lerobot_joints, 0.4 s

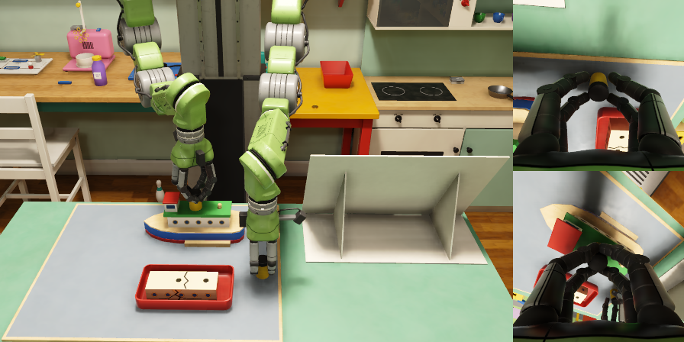R joints -25 -10 52 72 118 150 20, 447 -25 904, 0 0 -100, -55 84 0, 0, tips 20 -5 145, 18 7 145, -18 5 145, -18 -8 145. L joints -7 20 30 43 143 113 -29, 597 137 823, 0 0 -100, 100 3 0, 26, tips 19 21 147, 18 -21 147, -18 -21 147, -18 21 146. Torso joints 747. Base. Camera 1451 144 1585, -85 -2 -52, -2 100 0
{"right_j1.pos": -25.4, "right_j2.pos": -10.3, "right_j3.pos": 51.8, "right_j4.pos": 72.4, "right_j5.pos": 117.9, "right_j6.pos": 150.1, "right_j7.pos": 20.3, "right_grip.pos": 0, "right_thumb_x.pos": 20.0, "right_thumb_y.pos": -4.7, "right_thumb_z.pos": 144.8, "right_index_x.pos": 18.4, "right_index_y.pos": 7.2, "right_index_z.pos": 145.3, "right_middle_x.pos": -18.4, "right_middle_y.pos": 4.7, "right_middle_z.pos": 145.3, "right_ring_x.pos": -18.4, "right_ring_y.pos": -7.7, "right_ring_z.pos": 145.2, "left_j1.pos": -6.8, "left_j2.pos": 20.2, "left_j3.pos": 30.2, "left_j4.pos": 42.7, "left_j5.pos": 142.7, "left_j6.pos": 113.5, "left_j7.pos": -28.8, "left_grip.pos": 21, "left_thumb_x.pos": 18.9, "left_thumb_y.pos": 21.2, "left_thumb_z.pos": 146.9, "left_index_x.pos": 18.4, "left_index_y.pos": -21.0, "left_index_z.pos": 146.8, "left_middle_x.pos": -18.4, "left_middle_y.pos": -20.9, "left_middle_z.pos": 146.7, "left_ring_x.pos": -18.4, "left_ring_y.pos": 21.0, "left_ring_z.pos": 146.5, "t1.pos": 747.2, "forward.pos": 0.0, "left.pos": 0.0, "turn_left.pos": 0.0}

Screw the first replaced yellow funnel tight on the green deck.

{"right_j1.pos": -25.5, "right_j2.pos": -8.5, "right_j3.pos": 48.5, "right_j4.pos": 75.1, "right_j5.pos": 114.9, "right_j6.pos": 153.6, "right_j7.pos": 66.0, "right_grip.pos": 0, "right_thumb_x.pos": 18.0, "right_thumb_y.pos": 9.8, "right_thumb_z.pos": 136.9, "right_index_x.pos": 18.4, "right_index_y.pos": -17.5, "right_index_z.pos": 131.3, "right_middle_x.pos": -18.4, "right_middle_y.pos": -19.0, "right_middle_z.pos": 131.2, "right_ring_x.pos": -18.4, "right_ring_y.pos": 17.3, "right_ring_z.pos": 131.1, "left_j1.pos": -6.8, "left_j2.pos": 20.0, "left_j3.pos": 30.5, "left_j4.pos": 42.8, "left_j5.pos": 142.5, "left_j6.pos": 113.8, "left_j7.pos": -29.0, "left_grip.pos": 21, "left_thumb_x.pos": 18.8, "left_thumb_y.pos": 21.4, "left_thumb_z.pos": 146.9, "left_index_x.pos": 18.4, "left_index_y.pos": -21.0, "left_index_z.pos": 147.0, "left_middle_x.pos": -18.4, "left_middle_y.pos": -21.0, "left_middle_z.pos": 147.1, "left_ring_x.pos": -18.4, "left_ring_y.pos": 21.2, "left_ring_z.pos": 147.2, "t1.pos": 746.1, "forward.pos": -0.1, "left.pos": -0.1, "turn_left.pos": 0.0}
